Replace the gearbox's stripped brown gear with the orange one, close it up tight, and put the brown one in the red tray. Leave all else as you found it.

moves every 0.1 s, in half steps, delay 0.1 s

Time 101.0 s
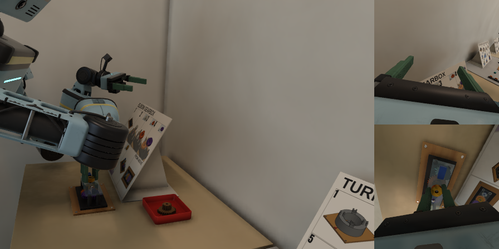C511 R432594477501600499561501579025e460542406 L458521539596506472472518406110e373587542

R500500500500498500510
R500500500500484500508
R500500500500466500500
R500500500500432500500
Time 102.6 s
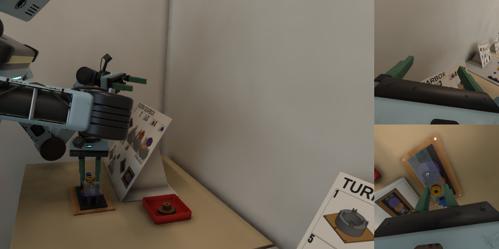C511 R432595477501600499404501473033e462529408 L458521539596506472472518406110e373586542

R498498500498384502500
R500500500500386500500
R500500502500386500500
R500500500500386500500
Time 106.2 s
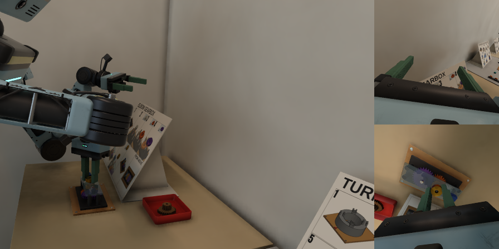C511 R432595477500600499414501550025e462531407 L458521539596506472472518406110e373587542

R498500502500618498500
R498500502500618500500
R500500500502614500500
R500500500502614500500
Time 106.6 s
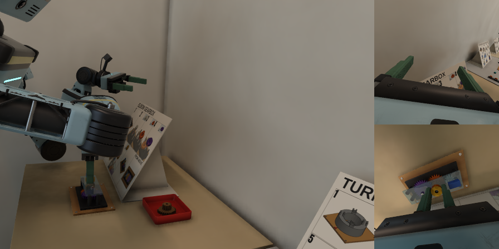C511 R432595477500600499481502598025e461536406 L458521539596506472472518406110e373587542

R500500500500612500500e494518499
R500500500500592500500
R500500500500568500500
R500500500500538500500
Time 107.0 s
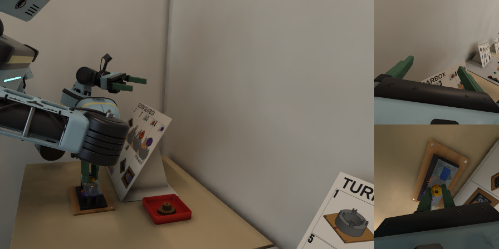C511 R432595477500600499553501585025e460540406 L458521539596506472472518406110e373586542

hold
hold
R500500500500484500510
R500502500500464500508
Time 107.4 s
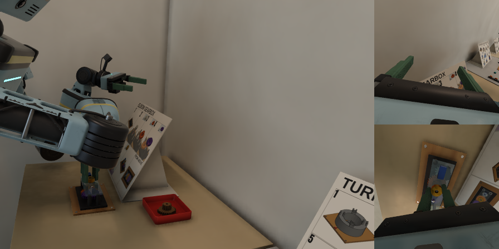C511 R432595477500600499558501581026e460541406 L458521539596506472472518406110e373586542

R500502500500430500500
R500500500500402500500
R500498500500390500500
R498498500500388500500
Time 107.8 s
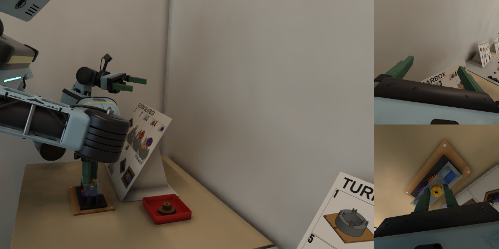C511 R432595477501600499507501600033e460539406 L458521539596506472472518406110e373586542

R500500500500386500500
R500500500500386500500e507472505
R500500500500384500500
R500500500500386500500
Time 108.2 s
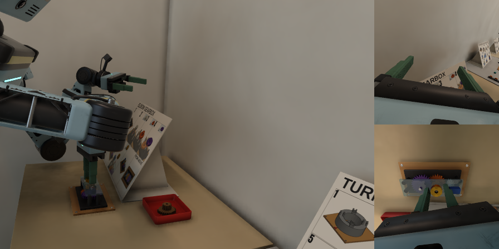C511 R432595477501600499430502571033e462534407 L458521539596506472472518406110e373587542

R498500500500388502500
R500500500500386500500
R500500500500386500500
R500500500498384500500
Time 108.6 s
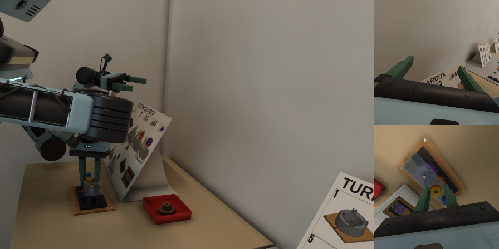C511 R432595477501600499400501494033e462530407 L458521539596506472472518406110e373587542

R500498502500386500500
R500500502500388502500
R500500500500386500500e500480504
R500500500500384500500
